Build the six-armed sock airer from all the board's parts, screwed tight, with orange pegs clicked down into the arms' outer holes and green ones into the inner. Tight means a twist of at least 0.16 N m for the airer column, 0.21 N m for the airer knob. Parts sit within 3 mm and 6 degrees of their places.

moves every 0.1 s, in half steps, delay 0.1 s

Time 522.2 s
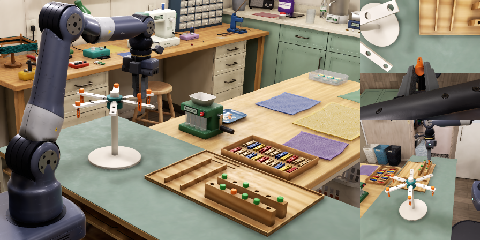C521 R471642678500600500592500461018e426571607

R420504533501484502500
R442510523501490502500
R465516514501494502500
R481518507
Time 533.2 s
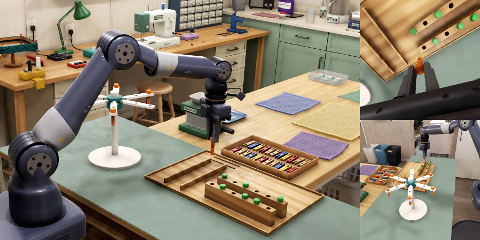C521 R532668655500600500557500418018e463590613

R420430579500480500500
R423432576501480502500
R421434577501480502500
R419440578501480502500
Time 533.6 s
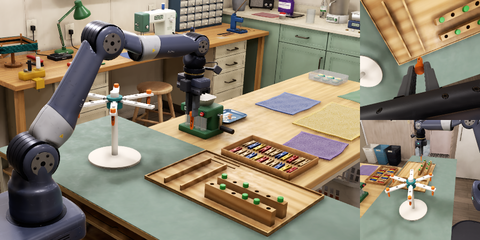C521 R515653672500600500568499427018e453585617

R416446579502480499500
R413456583502478499500
R414468585501478502500
R418486580501482502500
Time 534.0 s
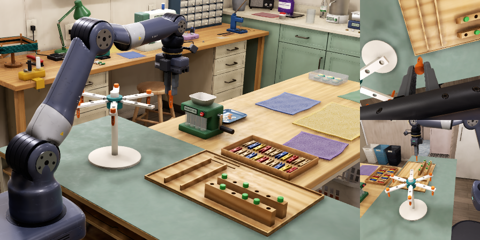C521 R495642693500600500580500440018e443584626

R427500571500484500490
R440506557500486500500
R457510540501490502500
R474514521
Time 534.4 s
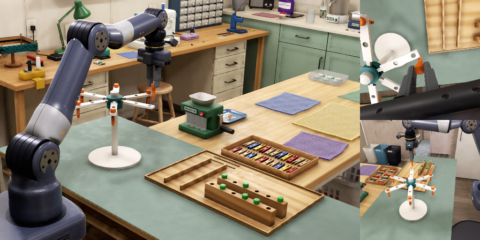C521 R483643705500600499586499448017e440587632

R485518509500498500500
R495510503
R499502498
hold
